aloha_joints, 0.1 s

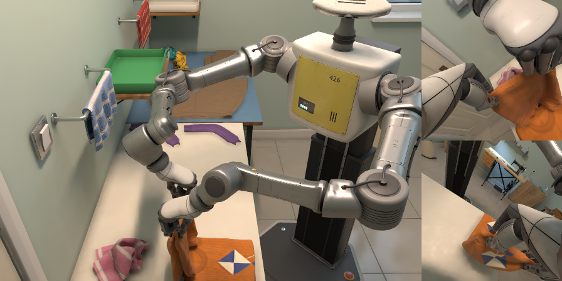R joints 71 38 -56 81 111 -92 -78, 640 -101 225, 5 -5 -100, -70 71 -7, 0, tips 17 40 134, 17 60 135, 7 48 68, -11 46 60. L joints 74 38 -73 93 60 -49 32, 732 -12 225, 5 -5 -100, -70 71 -7, 0, tips 17 -39 135, 17 -61 136, 7 -49 68, -11 -46 60. Torso joints 770. Base. Camera 1108 549 984, -55 -61 -57, -74 67 -1
[1.289, 0.657, -1.281, 1.624, 1.054, -0.849, 0.563, 0.00, 0.017, -0.039, 0.135, 0.017, -0.061, 0.136, 0.007, -0.049, 0.068, -0.011, -0.046, 0.060, 1.246, 0.667, -0.982, 1.419, 1.931, -1.614, -1.359, 0.00, 0.017, 0.040, 0.134, 0.017, 0.060, 0.135, 0.007, 0.048, 0.068, -0.011, 0.046, 0.060, 0.770, 0.000, 0.000, 0.000]

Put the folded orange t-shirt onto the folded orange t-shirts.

[1.246, 0.695, -1.274, 1.682, 1.011, -0.829, 0.587, 0.00, 0.019, -0.051, 0.131, 0.019, -0.050, 0.132, 0.007, -0.049, 0.068, -0.011, -0.046, 0.060, 1.231, 0.664, -0.995, 1.479, 1.905, -1.580, -1.314, 0.00, 0.018, 0.049, 0.131, 0.018, 0.052, 0.132, 0.007, 0.048, 0.068, -0.011, 0.046, 0.060, 0.770, 0.000, 0.000, 0.000]
